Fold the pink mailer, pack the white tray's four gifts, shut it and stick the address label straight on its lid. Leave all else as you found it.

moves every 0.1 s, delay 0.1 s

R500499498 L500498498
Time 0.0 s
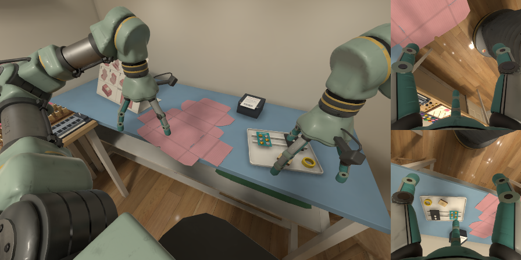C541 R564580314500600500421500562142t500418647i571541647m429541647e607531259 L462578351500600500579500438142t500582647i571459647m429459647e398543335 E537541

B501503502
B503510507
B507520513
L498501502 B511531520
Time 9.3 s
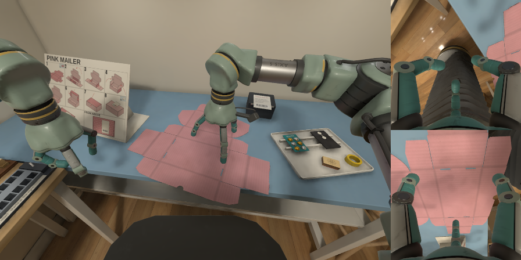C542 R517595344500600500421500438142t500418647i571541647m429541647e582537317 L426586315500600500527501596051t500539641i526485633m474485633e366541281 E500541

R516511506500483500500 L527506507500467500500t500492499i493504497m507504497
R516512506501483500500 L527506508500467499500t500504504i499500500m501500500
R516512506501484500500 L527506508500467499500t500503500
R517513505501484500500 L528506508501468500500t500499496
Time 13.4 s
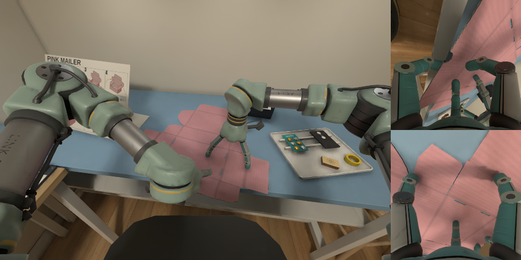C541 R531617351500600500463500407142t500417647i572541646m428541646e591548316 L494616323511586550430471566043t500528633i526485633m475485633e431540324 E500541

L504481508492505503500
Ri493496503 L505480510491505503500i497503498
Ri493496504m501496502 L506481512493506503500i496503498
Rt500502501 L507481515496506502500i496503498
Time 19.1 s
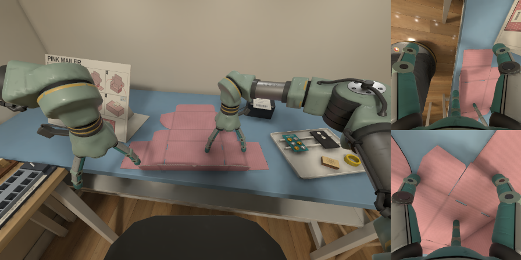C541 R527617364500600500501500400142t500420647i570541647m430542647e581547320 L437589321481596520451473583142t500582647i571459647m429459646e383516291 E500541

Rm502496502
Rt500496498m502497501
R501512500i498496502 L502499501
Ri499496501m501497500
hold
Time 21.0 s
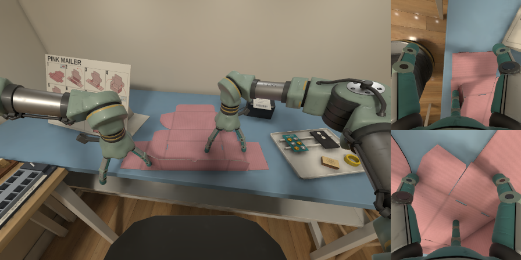C541 R527617364500600500501500400142t500418647i571541646m430541647e581547320 L439610338485598515452480586142t500582647i571459647m430458646e387529302 E500541

L540498519487501491500
L545501506491501493500
L545505493
Ri500495501 L537507484m498500500
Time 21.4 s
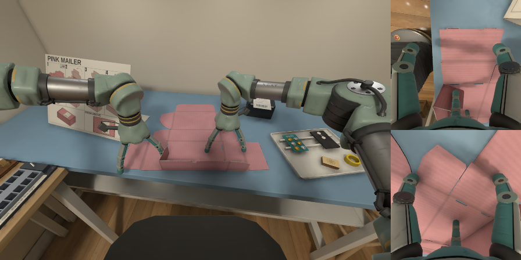C541 R527617364500600500501500400142t500418647i571541647m430541647e581547320 L452609343494600500452497588142t500582646i571459647m430460647e395531309 E500541

Rm499496500 L526508480m498499500
Rm498496500 L516506484
Rt500498499i500495500 L508504490
L499499502
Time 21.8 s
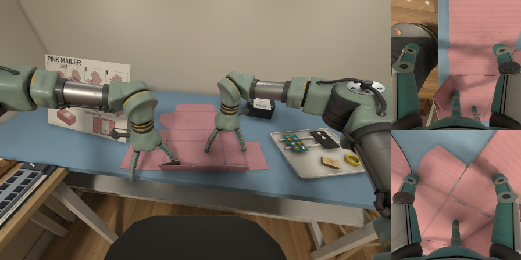C541 R527617364500600500502500400142t500418647i571541647m429541647e581547320 L461612337495600500452497588142t500582647i571459647m428460647e401533313 E500541

L488493514m501499500
Rt500498499 L475489522
L465490521
Rt500498499m499497500 L462490512501500501500
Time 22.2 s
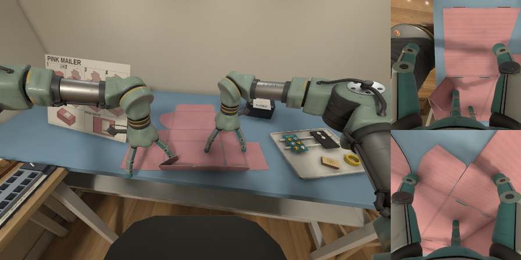C541 R527617364500600500502500400142t500418646i571541646m429541647e581547320 L456610341495600500452498588142t500582646i571459647m429459647e399533312 E500541

L464487500504500503500
L474476489505500504500e480481479
Rm498497500 L484463481e485473478
L494453477502499502500
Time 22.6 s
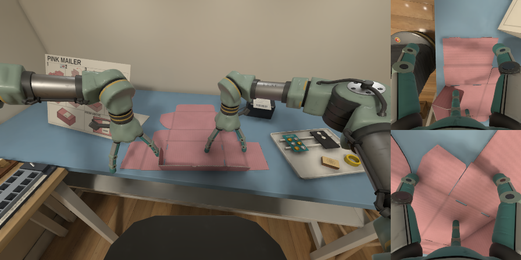C541 R527617364500600500502500400142t500418646i571541646m429541647e581547320 L445605341493600504452493588142t500582646i571459647m429459647e391530306 E500541

L498450477
L500459482
L501475489
Rt500499500
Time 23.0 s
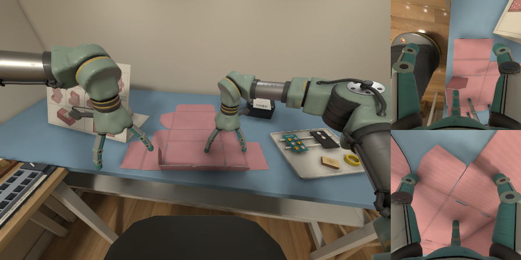C541 R527617364500600500502500400142t500418646i571541646m429541647e581547320 L443590335492600505452491587142t500582646i571459647m429459647e388520299 E500541

Ri500495502
hold
Rt500499500
Rt500499500 L502500503500502500500
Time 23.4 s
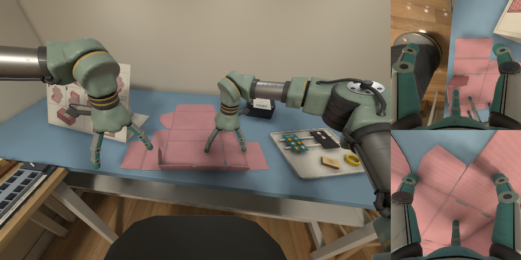C541 R527617364500600500502500400142t500418647i571541647m429541647e581547320 L444588334492600505452492587142t500582646i571459647m429459647e388519298 E500541

Rt500499500 L512501516499508499500
Rt500499500 L524503532498515498500
L534504544497521497500
R502507500 L538505549497523497500
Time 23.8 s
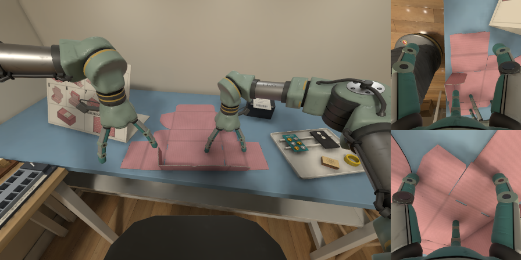C541 R527617365500600500502500400142t500418647i571541647m429541647e581547320 L448589340493600504461494592142t500582646i571459647m429459647e391519301 E500541

R502489499500500500500i499495500 L538505550497524497500
R502467499500501500500 L537508549498523497500
R503446497500503500500 L534518545498522497500
R504433493501504500500t500501500i501503499m501502500 L530531537499519497500
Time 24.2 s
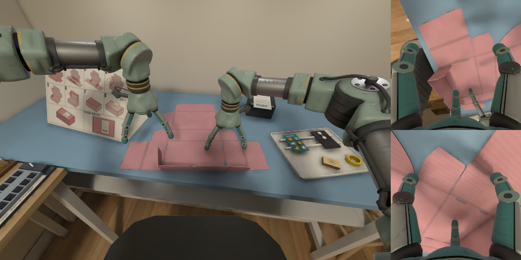C542 R528612363500600499501499400142t500417647i570536647m427538647e581545318 L461591356497600501487499599142t500582646i571459647m429459647e406521310 E500541

R511437481503507499500i501504499 L520545524499513498500
R518447470505511498500i501504499 L511553513500507499500
R527465458506515497500m501501500 L504551505
R533479450507518496500 L501543501501501499500
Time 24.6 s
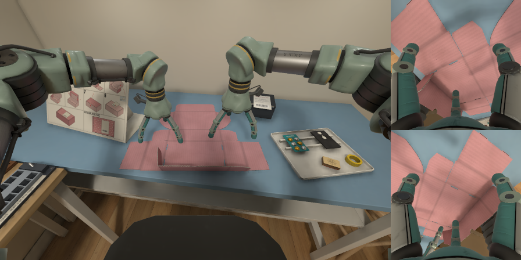C542 R532592358502600504492504400142t500418647i571540647m428540647e586532314 L468606364499600499502501600142t500582646i571459647m429459647e416531318 E500541

R536491445508519495500 L501532499
R537495443509520495500 L500523498
R537497442509520495500 L500513498
R537497443509520495500
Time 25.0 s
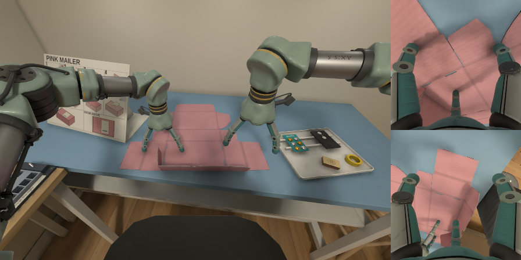C542 R543589340509599513471515406142t500418647i571540646m429541647e600527305 L468617365500600500502500600142t500582646i572459646m428458647e416539320 E500541

R537497443508519495500 Lm501501500
R535498447507518495500 Li498500501
R524498462505513496500
R513499480
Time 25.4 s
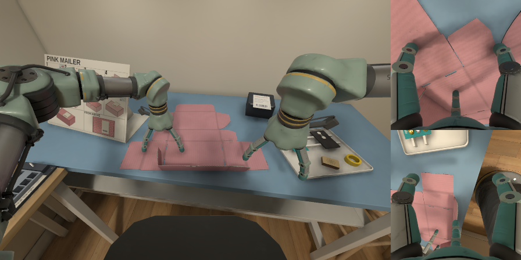C541 R556588322517596520452526416142t500418647i571541646m429541647e612526295 L468617365500600500502500600142t500583646i573459646m429458646e416539321 E500541

Li497501500
Lt500499501
Lm501502501
Li496501502
